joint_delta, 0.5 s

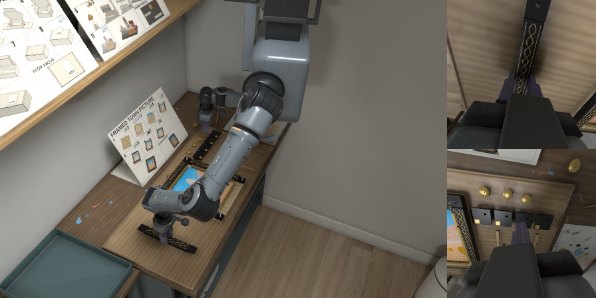R joints -18 -4 15 107 -16 -88 0, 311 -306 103, 0 0 -100, 0 -100 0, 0. L joints 33 46 -76 80 -51 -29 91, 367 308 30, 0 0 -100, -29 -96 0, 29. Torso joints 644. Base. Camera 29 1192 1370, 9 -73 -68, -99 -15 2

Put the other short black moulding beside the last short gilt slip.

R500500501500500500500500 L515554523651408461558471 B500500500
